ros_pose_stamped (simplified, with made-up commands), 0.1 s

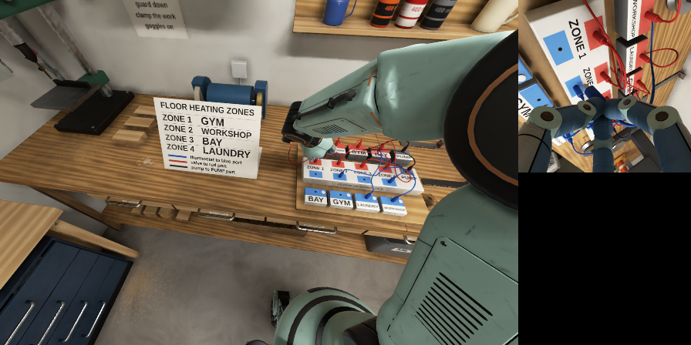R 487 57 202, 43 -44 -79, 58 -54 61, 0, tips 0 -8 146, 6 3 144, -8 3 145. Base. Camera 41 219 675, 57 7 -82, 13 -99 0
pose: {position: {x: 0.4875, y: 0.0571, z: 0.2023}, orientation: {x: 0.869, y: 0.374, z: 0.118, w: 0.302}}
gripper: {position: 0.0000}
thumb: {thumb_x: 0.0000, thumb_y: -0.0082, thumb_z: 0.1463}
index: {index_x: 0.0060, index_y: 0.0033, index_z: 0.1438}
middle: {middle_x: -0.0079, middle_y: 0.0027, middle_z: 0.1447}
base: {forward: 0.0000, left: 0.0000, turn_left: 0.000}

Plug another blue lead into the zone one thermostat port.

pose: {position: {x: 0.4851, y: 0.0511, z: 0.1790}, orientation: {x: 0.819, y: 0.435, z: 0.161, w: 0.338}}
gripper: {position: 0.0004}
thumb: {thumb_x: 0.0000, thumb_y: 0.0012, thumb_z: 0.1413}
index: {index_x: -0.0072, index_y: -0.0033, index_z: 0.1346}
middle: {middle_x: 0.0054, middle_y: -0.0026, middle_z: 0.1364}
base: {forward: 0.0001, left: 0.0000, turn_left: 0.000}
